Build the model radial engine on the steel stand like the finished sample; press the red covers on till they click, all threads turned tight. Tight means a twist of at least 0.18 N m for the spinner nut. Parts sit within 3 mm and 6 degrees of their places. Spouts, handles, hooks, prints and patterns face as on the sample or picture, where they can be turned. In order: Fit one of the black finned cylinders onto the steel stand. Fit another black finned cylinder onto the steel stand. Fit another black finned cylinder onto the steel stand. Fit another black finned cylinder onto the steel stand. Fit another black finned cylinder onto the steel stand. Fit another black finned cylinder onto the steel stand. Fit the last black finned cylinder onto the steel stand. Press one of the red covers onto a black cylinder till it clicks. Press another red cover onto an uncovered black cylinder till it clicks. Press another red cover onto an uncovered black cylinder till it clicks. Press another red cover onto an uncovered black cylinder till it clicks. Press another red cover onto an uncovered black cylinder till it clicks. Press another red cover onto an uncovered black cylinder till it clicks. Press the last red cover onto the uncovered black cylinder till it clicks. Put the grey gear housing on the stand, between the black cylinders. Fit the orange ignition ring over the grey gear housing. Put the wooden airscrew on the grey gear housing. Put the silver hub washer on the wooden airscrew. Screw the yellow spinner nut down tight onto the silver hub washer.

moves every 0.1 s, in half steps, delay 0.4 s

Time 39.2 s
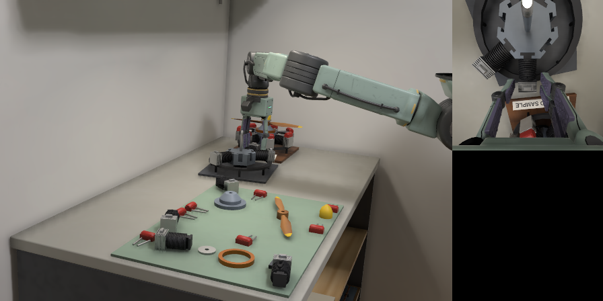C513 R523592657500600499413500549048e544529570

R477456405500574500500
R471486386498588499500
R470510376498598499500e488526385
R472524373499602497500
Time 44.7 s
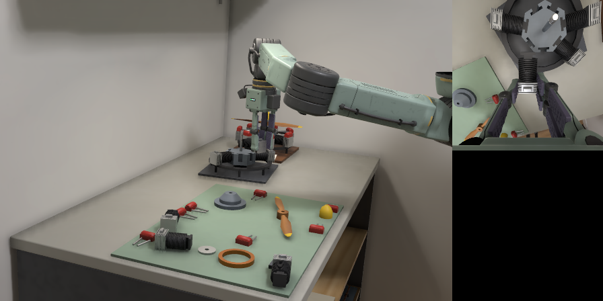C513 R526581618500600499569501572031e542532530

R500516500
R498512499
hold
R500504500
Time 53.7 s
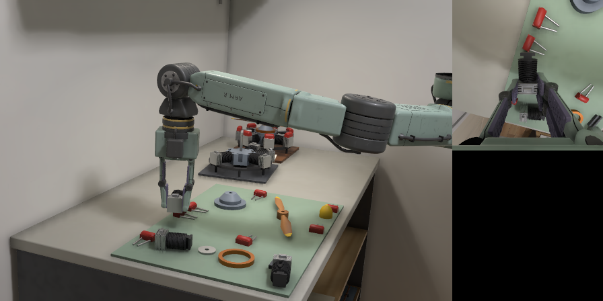C513 R477591523499600500600501495031e560542489

R545484621
R545484621
R545484621
R545484618
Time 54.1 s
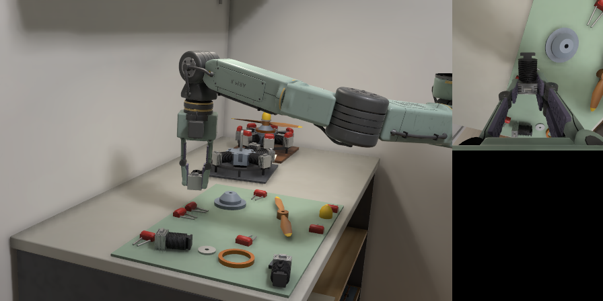C513 R486587547499600499600501495031e558540492

R545484621
R545484621
R542488614
R540492609
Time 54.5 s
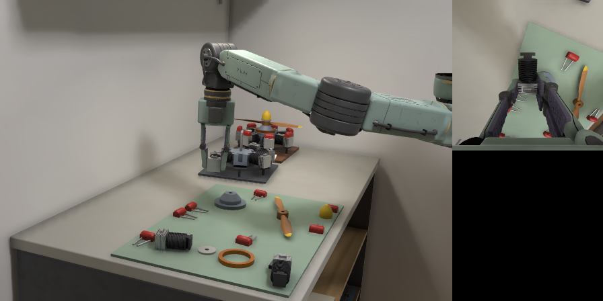C513 R496583573500600499600500495031e552537502

R537496598
R533502585
R522510561e488510545
R515516537
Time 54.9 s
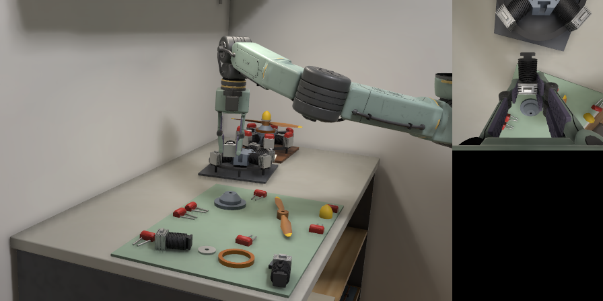C513 R505580598500600499600500495031e545534517

R507520517
R502520505
R499518502
R500514500
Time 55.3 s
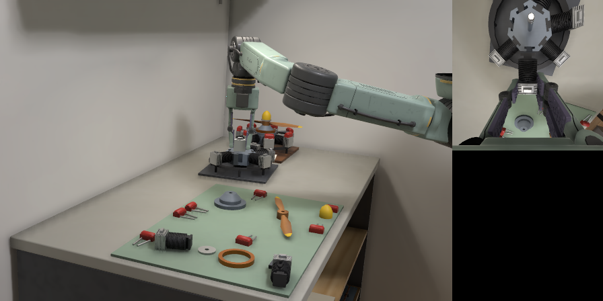C513 R511582614500600499600500495031e542533530

R500508500
R500504500
hold
hold
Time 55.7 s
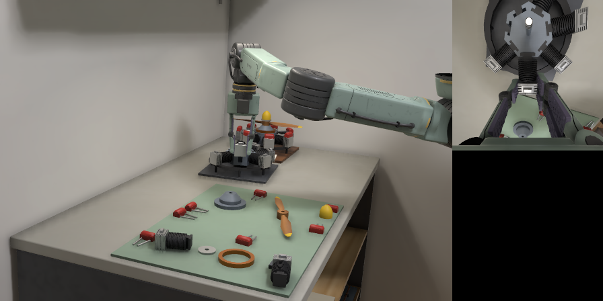C513 R512586616500600500600500495031e541536531

hold
R501504498500502500500
R501508498501502498500
R500510500
R500510500
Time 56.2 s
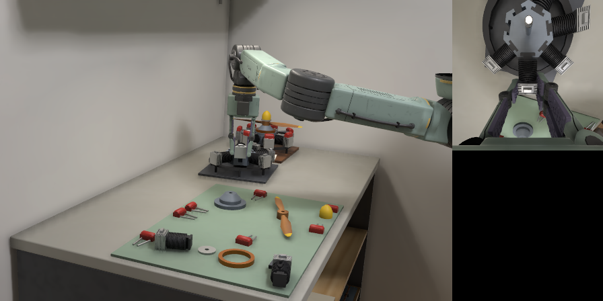C513 R512586616500600500600500495031e541536531

R500512500
R500514500
R500518500
R500520500
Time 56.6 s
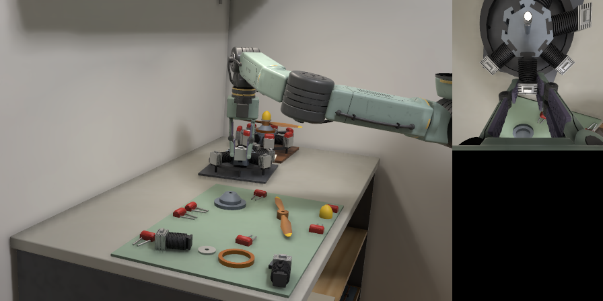C513 R512588616501600500600499494031e541537531

R500518500
R500516500
R500510500
R500504500
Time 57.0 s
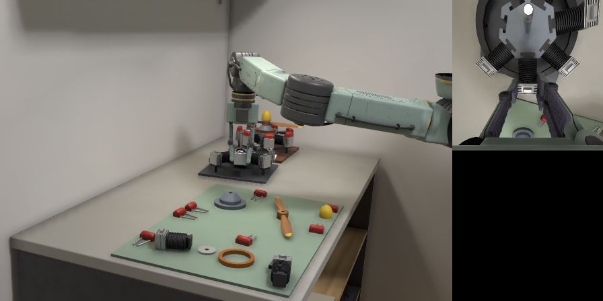C513 R512592616501600500600499494031e541539531

R500502500
hold
hold
R500502500500500500517
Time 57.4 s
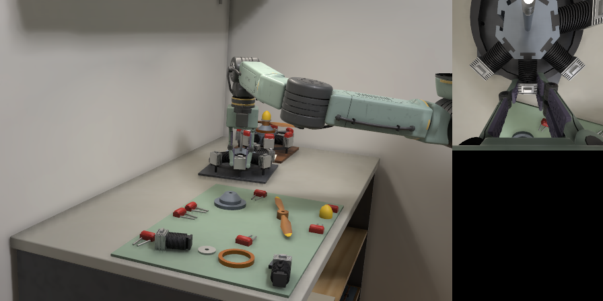C513 R512594616500600500600500495031e541540530

hold
hold
hold
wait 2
R500492500
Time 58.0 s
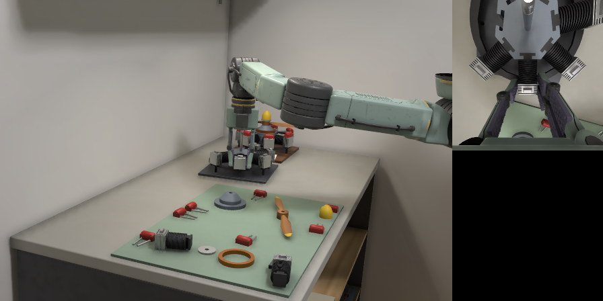C513 R512595616500600500600500495040e541540530

R500478500
R500458496
R501440489
R504438466500502500500
R506450431
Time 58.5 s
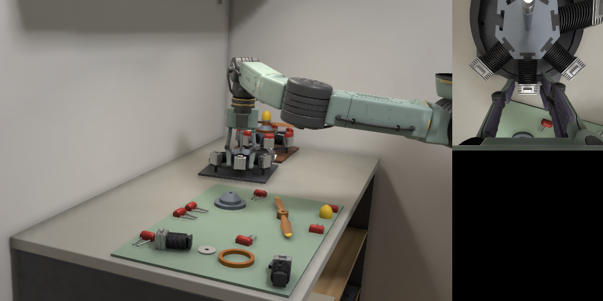C513 R512594616500600500600500495048e541540530

R510470404500502500500
R510486390500502500500
R512498382
R512504378499504497500e551502398
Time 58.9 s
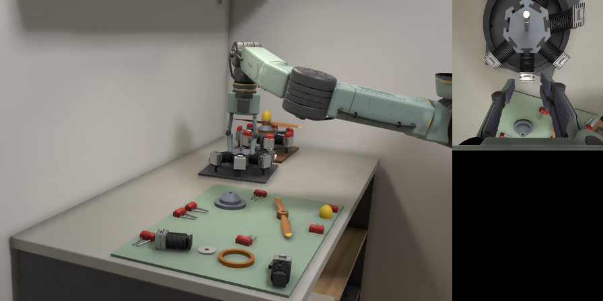C513 R512583613500600500600500494048e542535528

R512508378e563486400
R513510376498502499500
R514510374498502499500
R512508373500504500500
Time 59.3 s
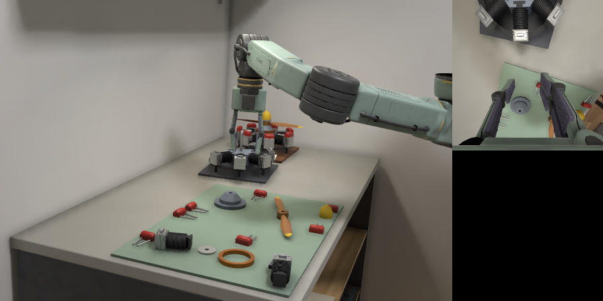C513 R514579590499600501600501493048e549534508

R512508378
R513508376498502499500
R513510376498504499500e580508442
R511510375e588484449
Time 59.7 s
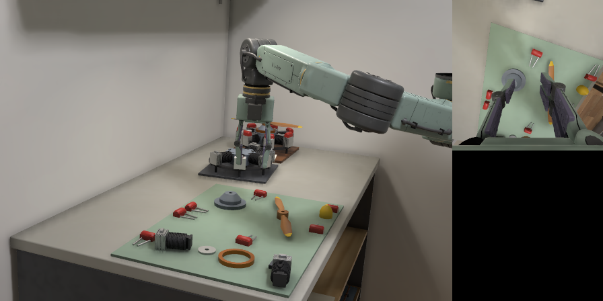C513 R517580563500600501600500490048e564533487

R512508378498502499500e583486457
R512506378498502499500
R513510376
R511510375498502499500
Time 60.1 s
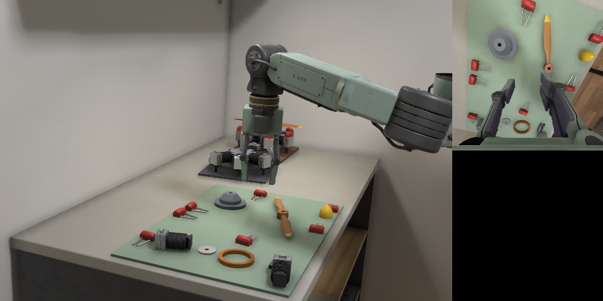C513 R520582537500600501599500488048e581536472

R512508378498504499500
R514508379
R512510387499502502500
R511512402
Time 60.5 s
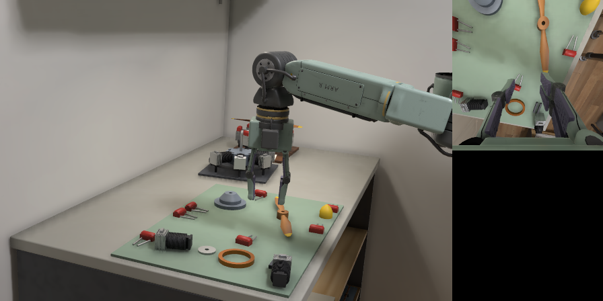C513 R523584510500600501599500486048e599537463

R507514422498502499500
R504514448498502499500
R501512471
R501512489
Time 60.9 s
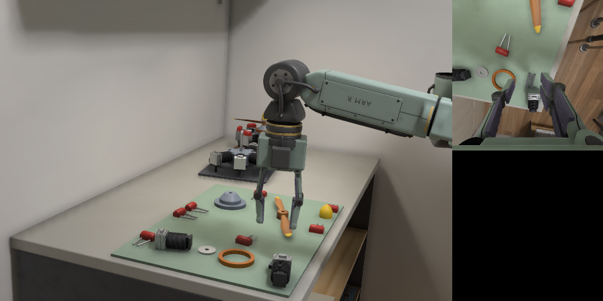C513 R525586484500600501599500484048e611540459

R500510500
R499506502
hold
R500502500
